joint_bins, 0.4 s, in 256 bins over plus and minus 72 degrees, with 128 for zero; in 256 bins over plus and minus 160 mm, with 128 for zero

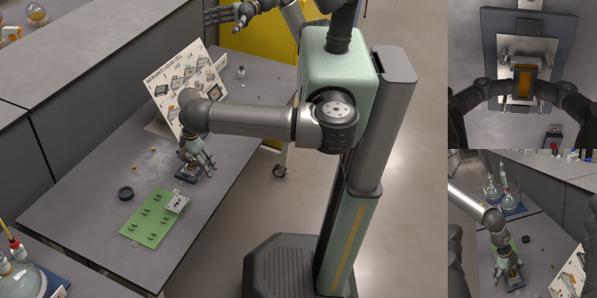R joints -14 44 69 134 -72 34 171, 401 -341 495, 66 74 -7, 74 -67 -5, 126, tips 0 -75 145, 23 74 147, 0 74 147, -23 74 147. L joints 86 -6 -116 74 -64 3 -30, 489 -81 39, 0 -1 -100, 92 -38 0, 16, tips 0 19 129, 23 -85 141, 0 -14 130, -23 -85 142. Torso joints 793. Base. Camera 284 1030 1146, 6 -74 -67, -100 -8 0

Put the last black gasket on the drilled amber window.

128 128 128 128 128 128 128 255 128 128 128 128 128 128 128 128 128 128 128 128 127 127 127 127 128 128 128 3 128 128 128 128 128 128 128 128 128 128 128 128 128 128 128 128
